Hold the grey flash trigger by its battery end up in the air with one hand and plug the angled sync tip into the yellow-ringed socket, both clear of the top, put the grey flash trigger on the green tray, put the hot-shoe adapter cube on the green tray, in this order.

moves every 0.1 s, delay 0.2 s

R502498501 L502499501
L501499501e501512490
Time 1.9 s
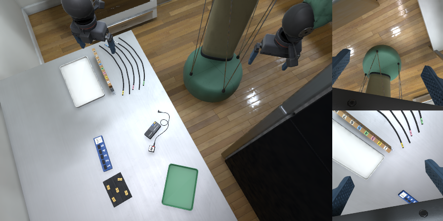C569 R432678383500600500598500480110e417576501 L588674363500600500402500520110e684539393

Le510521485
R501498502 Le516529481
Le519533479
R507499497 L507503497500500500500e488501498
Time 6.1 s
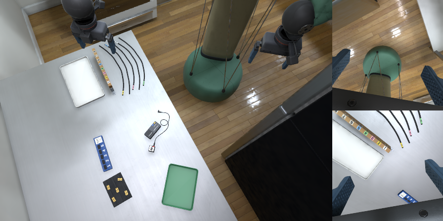C569 R432677383500600500598500480110e417575500 L588671363500600499402501521110e687541391

R502476503e501478491 L502476502e493482494
R501479503e501481490 L502480502e493486494
R501488502e502489488 L501490502e493496493
Le494503493
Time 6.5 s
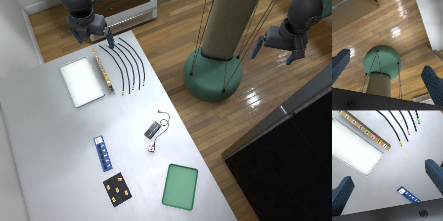C569 R433668383500600500598500480110e417566501 L588663363500600499402501521110e687532391

L501499500
hold
hold
R510509508491497497460 L486490512487500492460e464490501
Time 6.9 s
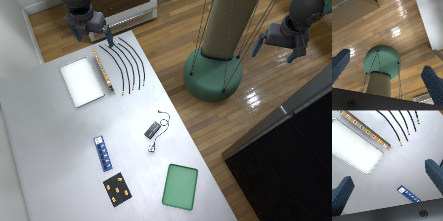C569 R432668382500600500598500480110e417565500 L588662363500600499402501521110e686531391

R518520514483494494460 L471481523476500484460e432480506
R520528521478493492460e483543545 L459475531471501481460e420485504
R522529520476492491460e489532540 L460475529472501482500e428499497
R522524515479492492460e494522530 L470482521478501486460e444510491
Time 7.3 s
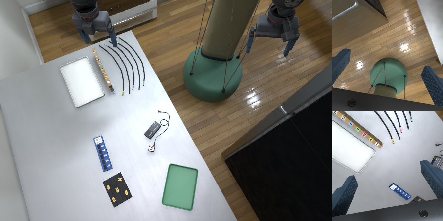C569 R438675386507598482599490487076e411578515 L578657369517595474404522518088e666524394

R520517510484494495473e495523522 L482490511485501492460e459510493
R520513507487495496500e495531521 L490494505490502495473
R519512507489495496500 L492495506492502495500
R516514509488495496500 L488493510492502494500
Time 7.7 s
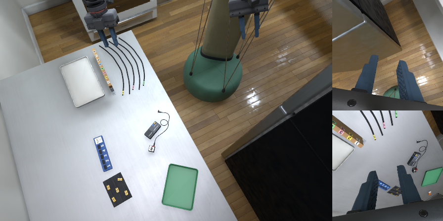C569 R445684391519589459598480500031e409588528 L567651376530582451409540512022e649525394

R519520508487491497500 L479495515491504494500
R525527506486486497500 L472497516492507495500
R527530501489484499500 L474502513494508496500
R522523494494486502500 L483505507498507498500
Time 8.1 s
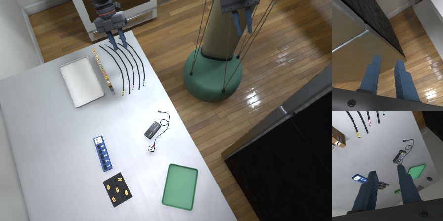C569 R454693393529580447596476517031e408599535 L559650381533573440413549512022e632522400

R519517490498488504500e502606506 L490507504500506500500e484507498
R519514490499489504500 L492506503501506501500e487507498
R520513487500487505500 L491507505502507501500
R520518484503485507500 L489509505503508501500
